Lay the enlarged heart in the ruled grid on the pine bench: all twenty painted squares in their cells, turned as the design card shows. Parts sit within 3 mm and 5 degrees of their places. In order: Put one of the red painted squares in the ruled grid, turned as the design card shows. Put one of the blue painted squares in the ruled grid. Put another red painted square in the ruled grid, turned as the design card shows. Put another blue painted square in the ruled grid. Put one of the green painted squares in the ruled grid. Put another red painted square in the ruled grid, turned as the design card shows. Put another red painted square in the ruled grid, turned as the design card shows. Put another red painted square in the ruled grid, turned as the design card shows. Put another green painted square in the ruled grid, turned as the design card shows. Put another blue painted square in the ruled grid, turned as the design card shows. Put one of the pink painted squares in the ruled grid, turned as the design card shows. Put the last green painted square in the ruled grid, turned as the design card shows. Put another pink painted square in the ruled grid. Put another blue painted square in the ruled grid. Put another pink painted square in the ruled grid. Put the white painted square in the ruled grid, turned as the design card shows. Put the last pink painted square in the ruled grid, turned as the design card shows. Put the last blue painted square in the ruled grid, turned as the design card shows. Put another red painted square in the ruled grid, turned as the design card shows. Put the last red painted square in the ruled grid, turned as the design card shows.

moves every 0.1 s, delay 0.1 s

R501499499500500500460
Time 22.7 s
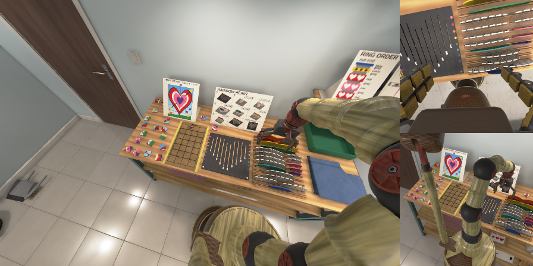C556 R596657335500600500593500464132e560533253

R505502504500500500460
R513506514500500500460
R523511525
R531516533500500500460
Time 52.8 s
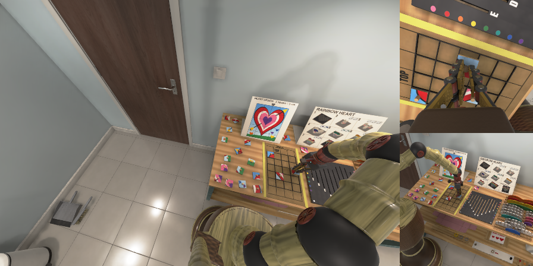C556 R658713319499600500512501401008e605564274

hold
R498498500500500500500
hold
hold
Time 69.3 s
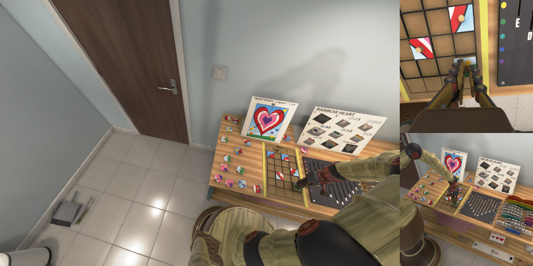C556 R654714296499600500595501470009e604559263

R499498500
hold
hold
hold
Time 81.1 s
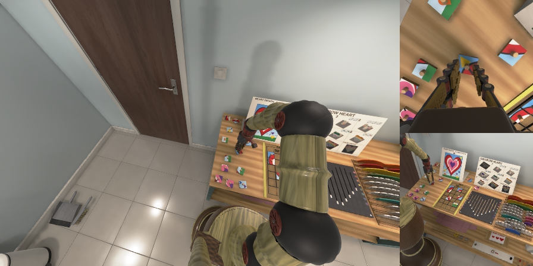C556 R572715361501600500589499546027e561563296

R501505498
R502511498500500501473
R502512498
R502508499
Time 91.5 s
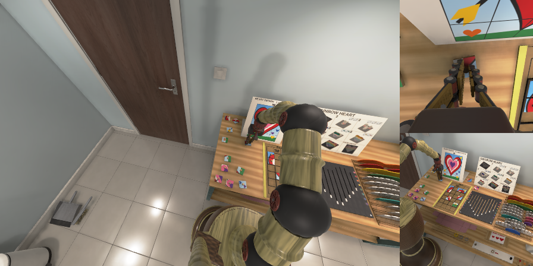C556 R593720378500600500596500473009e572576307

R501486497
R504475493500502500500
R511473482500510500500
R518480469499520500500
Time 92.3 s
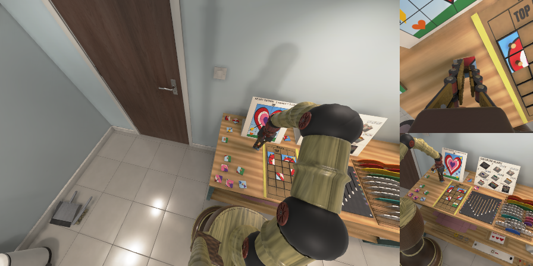C556 R604709361500600500569500428009e576564295

R524498460500544499500
R524499460500543499500
R523500460499543500500
R523501461499542500500
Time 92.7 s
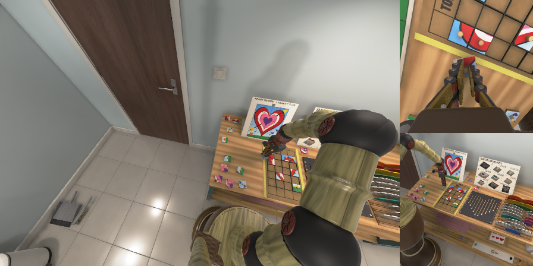C556 R614710344500600501511501401009e581560286

R522503463499535500500
R519506467499526500500
R513511477500515499500
R507514487
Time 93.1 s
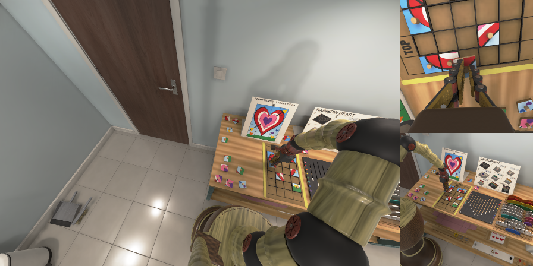C556 R623712330499600501464500407009e586558279

R502510494
hold
hold
hold
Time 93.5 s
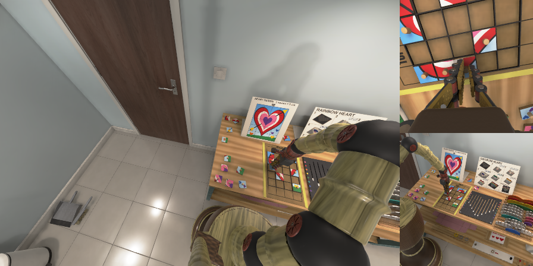C556 R624716327500600500463500407008e588560279

hold
hold
R499499500
hold
hold
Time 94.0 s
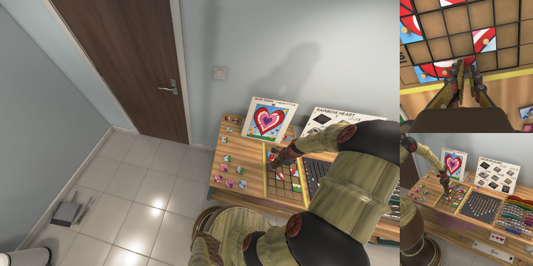C556 R624716328500600500463500407008e588560280

hold
R498501500
R497505500
R498507500
R499506499
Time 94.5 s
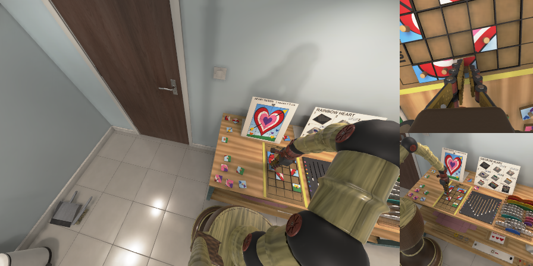C556 R624717328500600500463500407008e588561281

R500504499
R500503499500500500518
hold
hold
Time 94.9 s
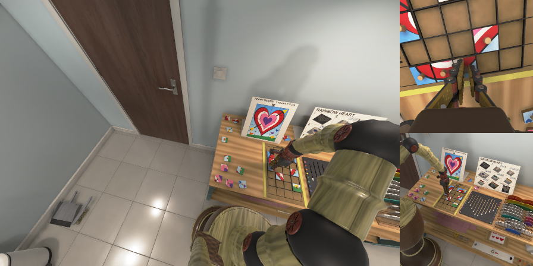C556 R624720328500600500463500407008e589563282

hold
hold
hold
hold
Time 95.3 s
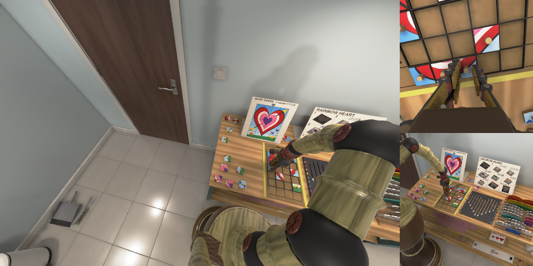C556 R624720328500600500463500407027e589563282

hold
R495487498
R489477498500498500500
R476478497500491500500
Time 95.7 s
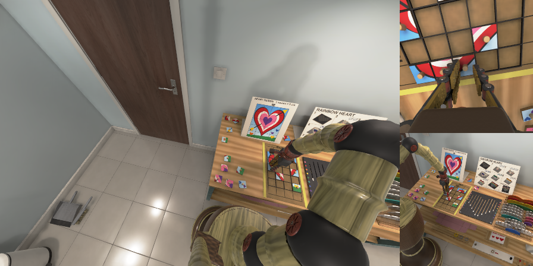C556 R622717328500600500463500407027e588562280

R462487496500482500500
R455493496500472500500
R454496497500465500500
R454498496499462501500
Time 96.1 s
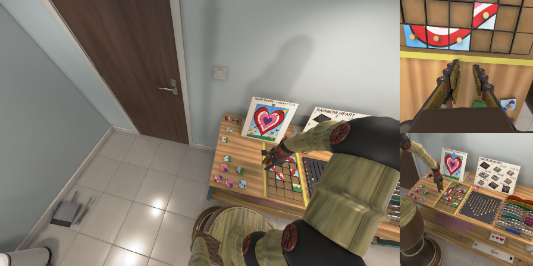C556 R607712327501600500494500400027e579555277

R454499496499461501500
R455499496500461501500
R455500495500461501500
R457501495500461501500
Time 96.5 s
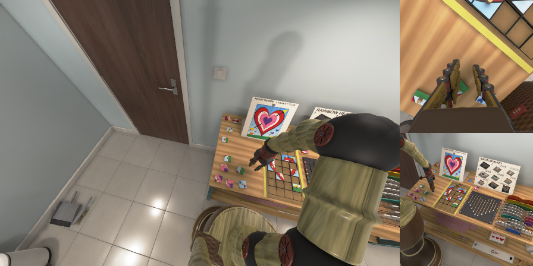C556 R587712325501600500550499413027e569552277

R460503495500462502500
R469505496500468502500
R478508497500477501500
R489506498500487501500
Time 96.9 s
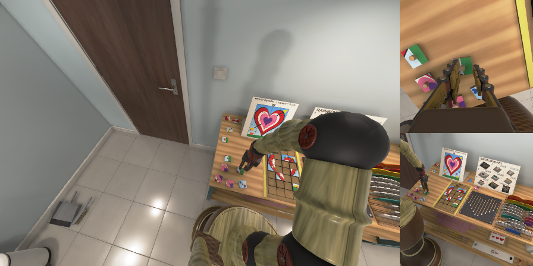C556 R572714324501600500586499448027e561552277

hold
hold
hold
hold
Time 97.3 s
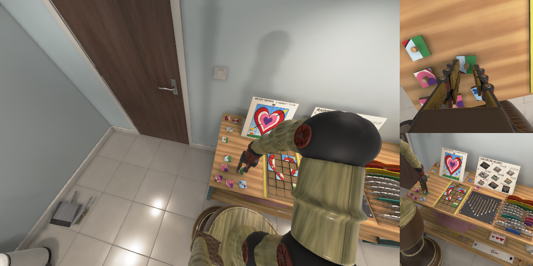C556 R570715324500600500589500455027e560553278

R500498499
R500502499
R500508498
R500511497500500500473
R500510498
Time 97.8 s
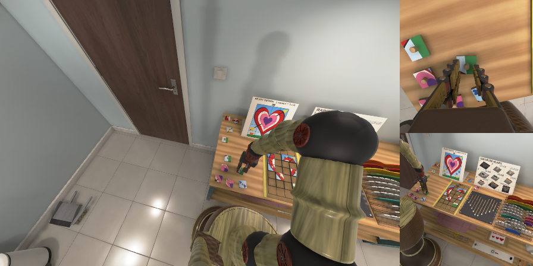C556 R570717324500600500589500455027e560554280

R500506498
hold
R501498499
R501498499
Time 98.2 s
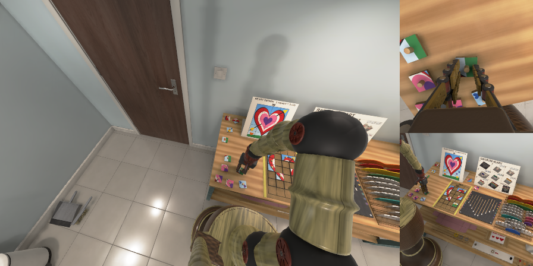C556 R569721323500600500589500455025e560556282

hold
hold
hold
hold
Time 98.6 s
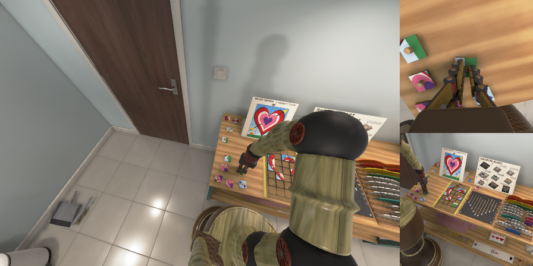C556 R570721324500600500589500455009e560556282

hold
hold
R501499498
hold
hold
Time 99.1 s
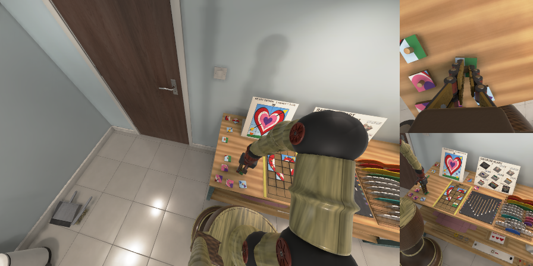C556 R570721324500600500589500455008e561556282

hold
R503486498
R508474496500501500500
R525471490501508500500
R542478484500516500500
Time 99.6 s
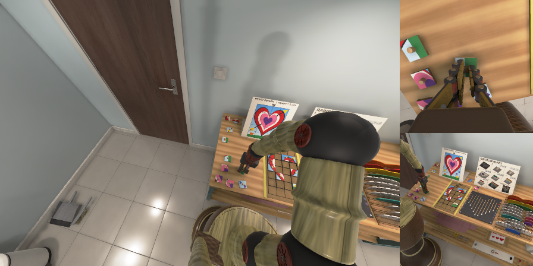C556 R571715323500600500589500454008e561552277

R553487481500524500500
R557494481499530500500
R557497481499533499500
R557498480499533499500
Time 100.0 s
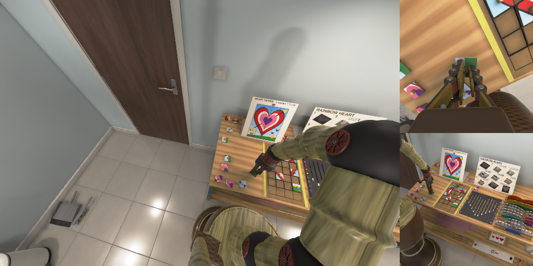C556 R592709316499600501569502428008e570549270

R557499478499533498500
R557499478499533498500
R557500479499533499500
R556501480499533499500
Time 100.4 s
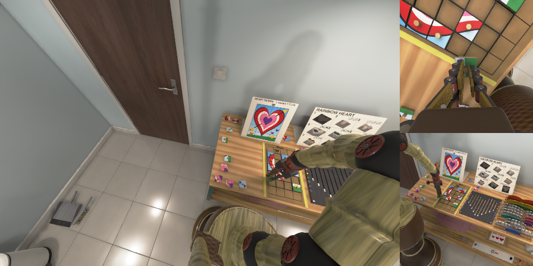C556 R616709307499600501527501404008e582550266

R553503481499528498500
R547507482499520498500
R531512488499511499500
R516515494500504499500
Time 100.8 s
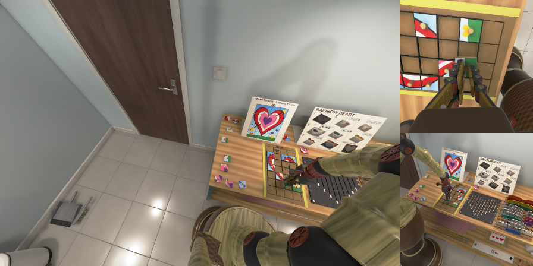C556 R638711299499600500487500401008e594554263

R505510498
hold
hold
hold
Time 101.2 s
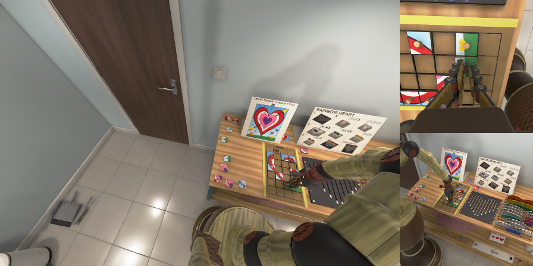C556 R642716298500600500483500401009e598558264

hold
R499499500
hold
R498499500
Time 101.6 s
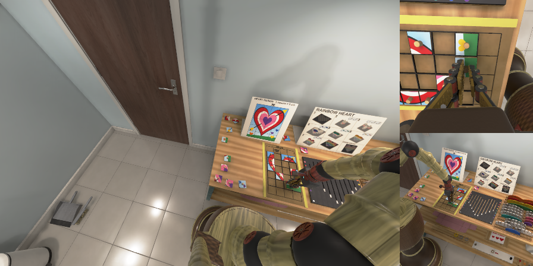C556 R642716298500600500483500401009e598558264

hold
hold
R499498500
R499499500
R498502500
